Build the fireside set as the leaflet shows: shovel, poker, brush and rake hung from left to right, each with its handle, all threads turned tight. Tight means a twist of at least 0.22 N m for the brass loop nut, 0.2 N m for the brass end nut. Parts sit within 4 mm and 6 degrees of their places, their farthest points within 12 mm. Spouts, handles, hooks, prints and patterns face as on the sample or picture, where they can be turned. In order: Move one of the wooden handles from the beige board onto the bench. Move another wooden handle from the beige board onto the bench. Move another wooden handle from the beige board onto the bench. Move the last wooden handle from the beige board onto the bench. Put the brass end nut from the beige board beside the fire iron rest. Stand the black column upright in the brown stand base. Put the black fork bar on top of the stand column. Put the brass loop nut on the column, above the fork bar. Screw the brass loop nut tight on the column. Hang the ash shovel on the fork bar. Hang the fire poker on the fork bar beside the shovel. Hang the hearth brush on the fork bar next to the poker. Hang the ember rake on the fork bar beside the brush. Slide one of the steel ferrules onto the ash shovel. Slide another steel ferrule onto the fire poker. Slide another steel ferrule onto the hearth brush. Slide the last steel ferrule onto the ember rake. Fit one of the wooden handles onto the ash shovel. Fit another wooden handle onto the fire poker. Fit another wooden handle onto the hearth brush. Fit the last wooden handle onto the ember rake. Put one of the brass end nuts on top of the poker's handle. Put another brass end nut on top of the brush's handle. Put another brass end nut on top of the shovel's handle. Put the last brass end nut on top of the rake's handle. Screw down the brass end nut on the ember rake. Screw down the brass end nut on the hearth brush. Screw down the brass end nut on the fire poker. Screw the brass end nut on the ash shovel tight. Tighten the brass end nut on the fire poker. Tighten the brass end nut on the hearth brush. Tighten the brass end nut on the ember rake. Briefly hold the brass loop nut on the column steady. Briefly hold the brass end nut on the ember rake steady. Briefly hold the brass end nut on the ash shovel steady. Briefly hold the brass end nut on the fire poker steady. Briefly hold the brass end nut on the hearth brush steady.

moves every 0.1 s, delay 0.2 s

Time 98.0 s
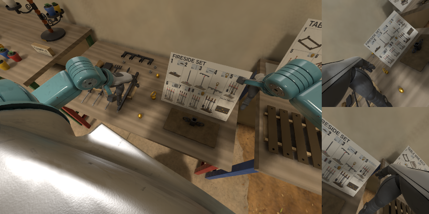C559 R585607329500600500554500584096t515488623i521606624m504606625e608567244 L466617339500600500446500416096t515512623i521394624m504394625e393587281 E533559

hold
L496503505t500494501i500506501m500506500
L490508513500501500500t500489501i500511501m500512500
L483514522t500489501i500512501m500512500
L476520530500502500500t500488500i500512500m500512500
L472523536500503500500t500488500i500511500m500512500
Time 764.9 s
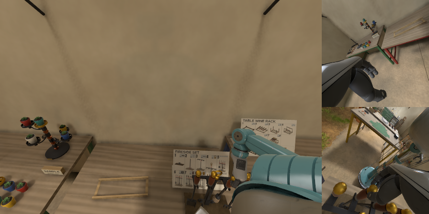C533 R588657340507598517467518407019t515529624i521563625m503563625e607585292 L408682180500600500565500424049t515485624i521421626m504421625e455580127 E459533

R500499506495500500500e498492517
R500499507495500500500e496495517
R500497507495500500500
R501497506495500501500
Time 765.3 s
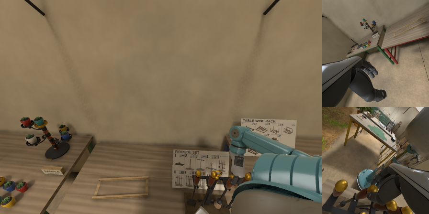C533 R588657342507599509467511406019t515529624i521563625m503563625e606583298 L408682180500600500565500424049t515485624i521421626m504421625e455580127 E459533

R501498506495500502500e495495515
R502499506496500502500e495494516
R504500506496500503500e495495514
R504501505496500503500e494499512
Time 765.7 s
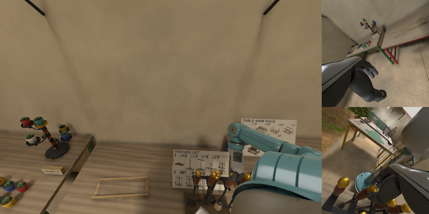C533 R588657344505600502467503406019t515529624i521563625m503563625e604582305 L408682180500600500565500424049t515485624i521421626m504421625e455580127 E459533

R504501504497500503500e494501509
R503502502
R502502500500500501500
R500501499500500501500
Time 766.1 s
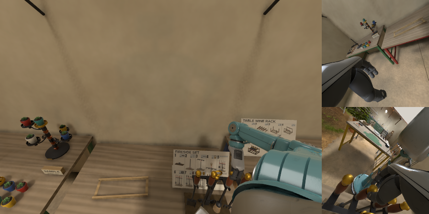C533 R590658346501600497467497406019t515529624i521563625m503563625e601581310 L408682180500600500565500424049t515485624i521421626m504421625e455580127 E459533

hold
hold
hold
hold
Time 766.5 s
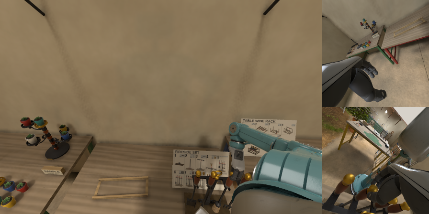C533 R590658346500600497467497406019t515529624i521563625m503563625e601582310 L408682180500600500565500424049t515485624i521421626m504421625e455580127 E459533

hold
R500500500t501509498i500494498m501497499
Rt500499500i500499500m500499500
Ri500501500m500501500
Rt500499500i500502500m500502500
Rt500499500i500502500m500503500
Rt500498500i500503500m500503500
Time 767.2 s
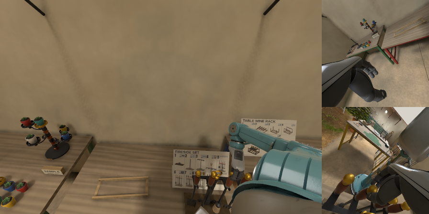C533 R590658346500600497467497406022t515526624i521564625m504563625e601582310 L408682180500600500565500424049t515485624i521421626m504421625e455580127 E459533

Rt500495500i500507500m500507500
Ri500506500
Ri500503500
hold
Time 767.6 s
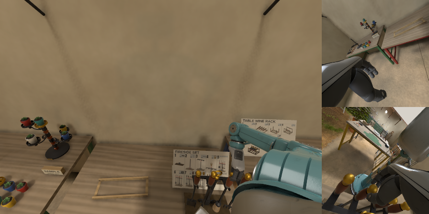C533 R590658346500600497467497406029t515524624i522568625m504568625e601582310 L408682180500600500565500424049t515485624i521421626m504421625e455580127 E459533

hold
hold
hold
hold
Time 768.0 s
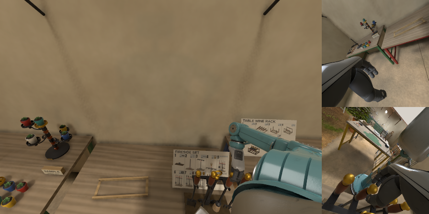C533 R590658346500600497467497406035t515522624i522572625m504572625e601582310 L408682180500600500565500424049t515485624i521421626m504421625e455580127 E459533

hold
R500501500
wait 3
R500500500501496500500
R500500500502493500500
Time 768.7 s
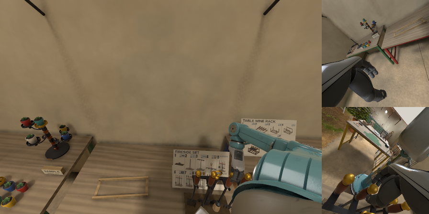C533 R590659346500600497467497406035t515522624i522572625m504572625e601582310 L408682180500600500565500424049t515485624i521421626m504421625e455580127 E459533

R500499499504489500500
R500499499505486501500
R500500499505484501500
R500500499505484500500
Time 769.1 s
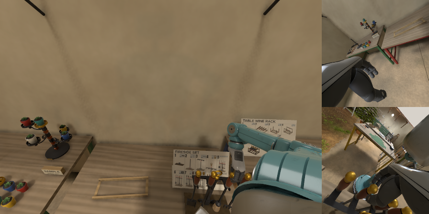C533 R590658346500600501479501402035t515522624i522572625m504572625e602581309 L408682180500600500565500424049t515485624i521421626m504421625e455580127 E459533

R500500499505484500500
R500500499505484500500
R500500499506484501500
R500500499506484501500
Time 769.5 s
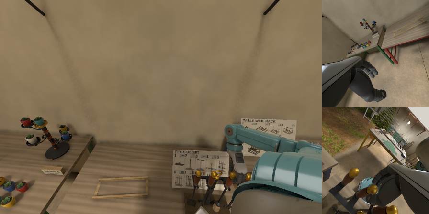C533 R590658346498600508503508400035t515522624i522572625m504572625e604578307 L408682180500600500565500424049t515485624i521421626m504421625e455580127 E459533

R501500499505484500500
R500500499504486500500
R500500499503489500500
R500500500503492501500t500503500i500497500m500497500
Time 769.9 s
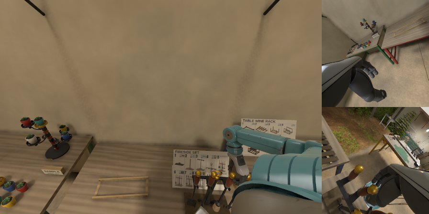C533 R590658346495599515526516405035t515522624i522572625m504572625e607575305 L408682180500600500565500424049t515485624i521421626m504421625e455580127 E459533

Rt500506500i500495500m500495500
Ri500495500
Rt500504500i500495500m500495500
Rt500504500i500495500m500495500
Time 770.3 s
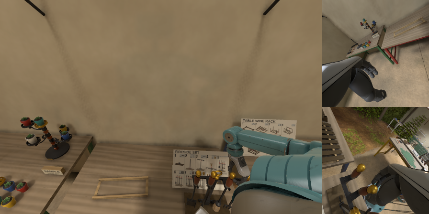C533 R590658346493598518535519408028t515525624i522568625m504569625e608574304 L408682180500600500565500424049t515485624i521421626m504421625e455580127 E459533

Rt500504500i500495500m500495500
Rt500499500i499500500m500495500
Rt501504499i499497499m501499499
Rt501510498i499494498m501499499
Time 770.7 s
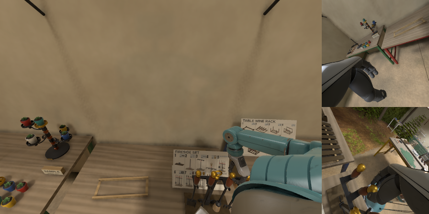C533 R590658346493598518534519408021t515528625i522564626m504564626e608574304 L408682180500600500565500424049t515485624i521421626m504421625e455580127 E459533

Rt501511497
R500500500500504500500m500498499
R499500499500523500500i500494498m500497499
R498500499500544500500
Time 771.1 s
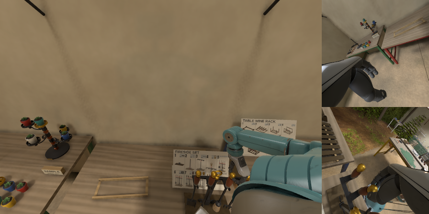C533 R590658346493598518534519408020t515529624i521564626m504564625e608574304 L408682180500600500565500424049t515485624i521421626m504421625e455580127 E459533

R498500499500555499500i500493498
R497500499500558500500t501510498
R497500500500558500500t502511497i499492497m500496498
R497500500500558500500t502512497
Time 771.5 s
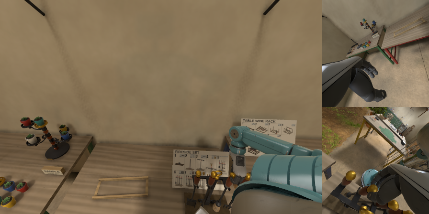C533 R590658345505598518472519406020t515529624i522564625m504564625e608579300 L408682180500600500565500424049t515485624i521421626m504421625e455580127 E459533

R497500501500558500500i499492498
R497500501500557500500
R498500502500557500500
R498500502500558500500
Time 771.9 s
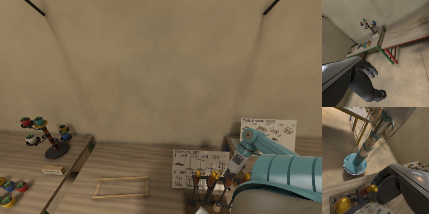C533 R589659345517598508411519459019t515529624i521564625m504564625e607587289 L408682180500600500565500424049t515485624i521421626m504421625e455580127 E459533

R499500502500558500500
R499501502500557500500
R500501503500557500500
R500500503500558501500
